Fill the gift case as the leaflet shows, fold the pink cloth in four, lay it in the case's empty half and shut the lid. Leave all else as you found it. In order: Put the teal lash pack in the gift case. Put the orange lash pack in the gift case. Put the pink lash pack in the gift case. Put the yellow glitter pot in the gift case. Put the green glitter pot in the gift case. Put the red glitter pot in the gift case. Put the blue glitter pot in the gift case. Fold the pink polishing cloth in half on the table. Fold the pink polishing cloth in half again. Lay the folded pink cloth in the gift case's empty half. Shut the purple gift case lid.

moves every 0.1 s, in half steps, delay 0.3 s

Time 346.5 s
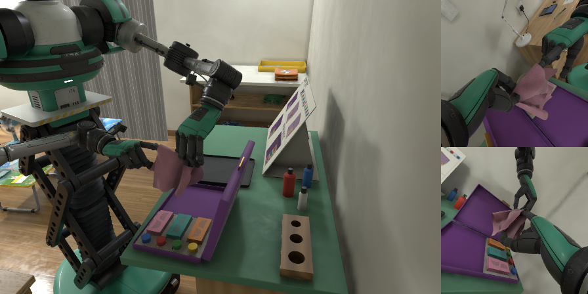C526 R449603420555577469570437467025t548549615i525638603m505540564r490538558l479538554e344566382 L479587408494600497564506576000t517456621i521442625m504443625r487447621l472445609e466544502

R485498462497486522500 L498524482481486510500
R491506477495488520500 L503528494481488508500
R498514498494492517500 L509530511483492506500
R504522515492496515500e526508501 L509532523483496506500
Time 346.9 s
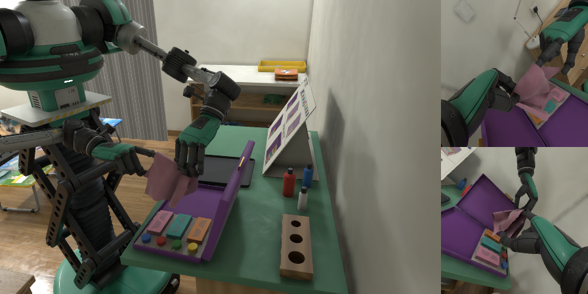C526 R445603410545585473583449477025t548549615i525638603m505540564r490538558l479538554e338555374 L478591402488598484555520581000t517456621i521442625m504443625r487447621l472445609e463549504

R507526525490498513500e535518509 L512536530483498506500
R508526529490498513500 L514536534483498506500
R508526531492498513500 L512534534483498506500
R510524530490498513500 L512536536483500506500
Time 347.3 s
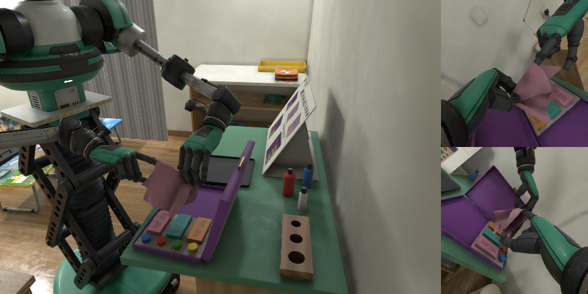C526 R444607411536589470590459484025t548549615i525638603m505540564r490538558l479538554e342556374 L479598404485594471549533580000t517456621i521442625m504443625r487447621l472445609e461557511

R510524532490496513500 L512534536485500504500
R510522532490496513500 L514532536490498503500
R510520532490496515500 L513530538494498501500
R510520534490494515500 L513528538494498501500
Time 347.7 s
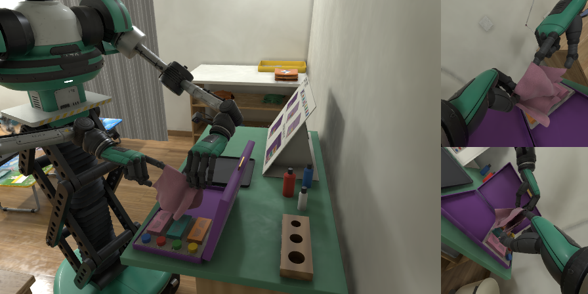C526 R446613417527589464593467488025t548549615i525638603m505540564r490538558l479538554e350561378 L482605411481589459547545576000t517456621i521442625m504443625r487447621l472445609e458563517

R512518534490494515500 L513528538494498501500
R512518534490496513500 L513530540494498501500
R512518534490496513500e541512525 L513528538494498499500
R512520534490494513500e541510525 L513528538496500499500
